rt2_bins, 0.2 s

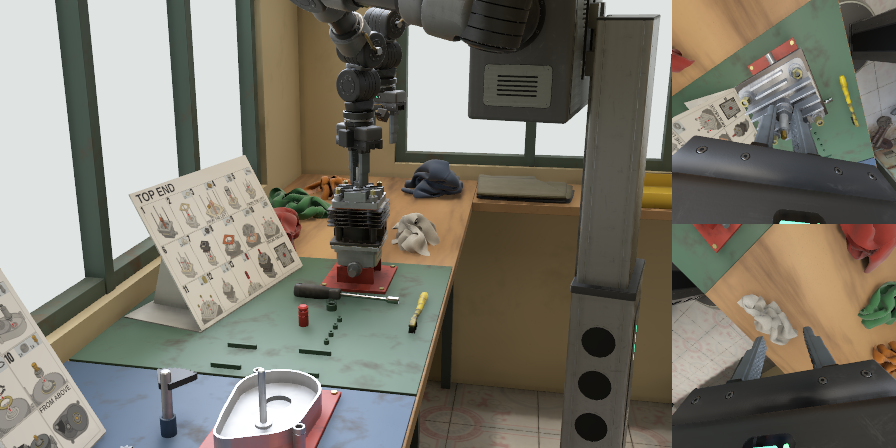R 488 -311 1083, 0 0 -100, 98 -20 0, 52. L 425 -14 1043, 0 0 -100, -87 50 0, 21. Base. Camera -250 1547 1435, 41 -87 -28, -91 -42 -1

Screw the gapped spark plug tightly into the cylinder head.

0 128 128 128 128 128 128 134 128 128 128 128 128 128 171 128 128 128
